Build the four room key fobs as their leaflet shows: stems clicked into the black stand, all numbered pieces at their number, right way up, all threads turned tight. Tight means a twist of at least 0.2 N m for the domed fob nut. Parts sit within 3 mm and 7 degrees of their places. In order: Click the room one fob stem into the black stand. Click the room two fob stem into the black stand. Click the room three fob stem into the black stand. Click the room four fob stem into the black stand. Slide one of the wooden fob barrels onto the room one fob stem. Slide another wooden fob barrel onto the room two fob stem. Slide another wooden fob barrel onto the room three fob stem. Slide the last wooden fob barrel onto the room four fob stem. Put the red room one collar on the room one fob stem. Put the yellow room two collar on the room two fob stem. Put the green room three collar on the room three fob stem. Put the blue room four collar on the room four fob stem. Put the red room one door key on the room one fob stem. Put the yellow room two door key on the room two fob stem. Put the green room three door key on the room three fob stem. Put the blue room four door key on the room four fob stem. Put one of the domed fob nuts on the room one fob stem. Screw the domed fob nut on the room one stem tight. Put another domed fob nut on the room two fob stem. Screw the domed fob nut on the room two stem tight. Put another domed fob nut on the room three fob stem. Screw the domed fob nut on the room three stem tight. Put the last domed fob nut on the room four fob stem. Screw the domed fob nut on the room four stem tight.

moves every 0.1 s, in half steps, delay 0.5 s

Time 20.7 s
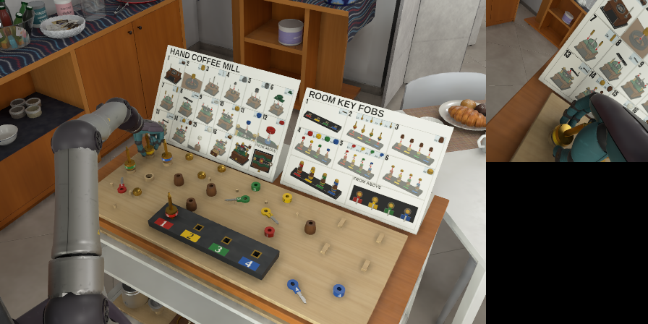C539 R419734560500600500553500585032t515520624i524567625m506567625r490540566l479539559e410652451

Rt501510499
R500490498t501510498i500494498m500495498r500500497
R500476498t501512498i499493498m500494498r500500497l501500497
R500452498
R502424496t501514497i499492498m500494498r500500497
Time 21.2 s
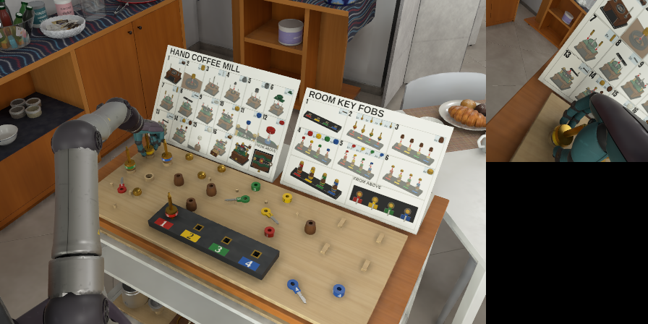C539 R419734560500600500553500585029t515521624i523566625m506565625r490540565l479539559e410652451

R507402486t501516496m500493497r500500497l500500498
R515388473t501518495i499491497
R526390449t501519495i498489497m499491497r500501498l500501498
R542408422r500501498
R552432402t502518496
